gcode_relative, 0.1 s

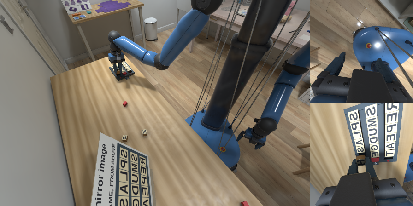R 128 -725 845, 16 -9 -98, -85 50 -19, 25. L 133 211 576, 0 0 -100, -8 -100 0, 94. Base. Camera 703 -89 1448, -54 -33 -77, -46 88 -6

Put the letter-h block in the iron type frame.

T1 G91 G1 X-0.2 Y-0.1 Z-0.5 A0.1 B-0.1 C0.1 S14.7
